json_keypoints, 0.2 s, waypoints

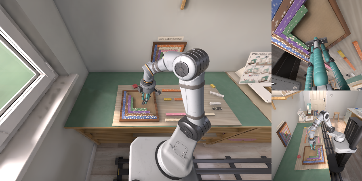R 450 88 879, -1 -1 -100, 100 0 -1, 32. Base. Head 0 50. Camera 16 168 1519, 64 0 -77, 0 -100 0
{"arm": {"points": [451.3, 88.2, 999.3, 424.3, 87.5, 879.5, 476.4, 87.7, 879.1]}, "base": [0.0, 0.0, 0.000], "head": [0.001, 0.881]}

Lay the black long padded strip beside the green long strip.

{"arm": {"points": [448.2, 136.4, 995.3, 426.2, 129.4, 875.4, 468.5, 143.8, 875.1]}}
